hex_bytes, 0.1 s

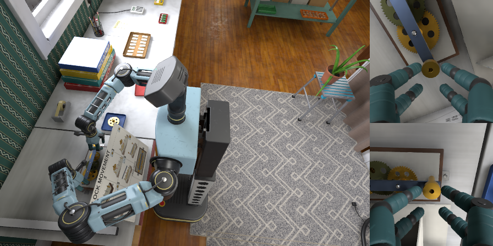R -402 1071 504, 0 100 0, 5 0 100, 27, tips 19 -22 131, 19 22 131, -19 19 130, -19 -19 130. L -444 1073 287, 1 100 1, 87 -1 -50, 27, tips 19 22 131, 19 -22 131, -19 -21 131, -19 21 131. Base. Camera 1166, 6 85 53, 100 -7 0

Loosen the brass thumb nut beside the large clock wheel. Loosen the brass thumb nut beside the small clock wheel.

7FF7CC80B7FE7FEAB9C258008008008008008008008008008008008007FC7D47FD7F9800ABBC21800800800800800800800800800800800800800800800
